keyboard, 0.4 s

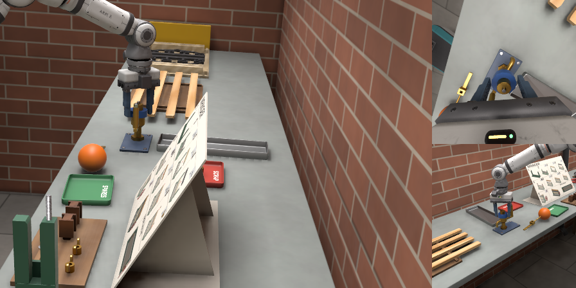R -185 543 1778, 1 100 0, 82 -1 57, 59. Camera 636, 2 33 94, 100 -7 0

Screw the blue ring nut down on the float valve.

> q47
